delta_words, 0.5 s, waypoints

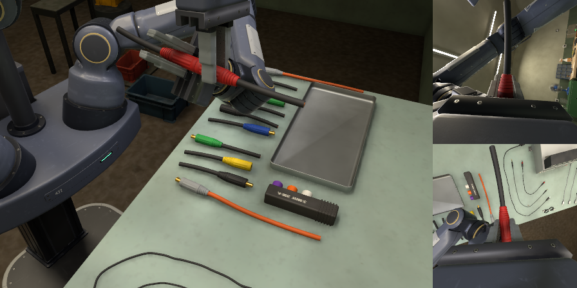R 0 289 486, 1 98 -21, -57 -17 -81, 21. L -88 257 501, -69 -60 -40, -38 77 -51, 21. Camera 640, 0 66 75, 100 -1 0

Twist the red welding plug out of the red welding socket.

R left 1 down 2 away 4 tipaway 3 tipright 3 close 21 L right 2 up 4 near 1 tipnear 3 tipleft 2 close 21
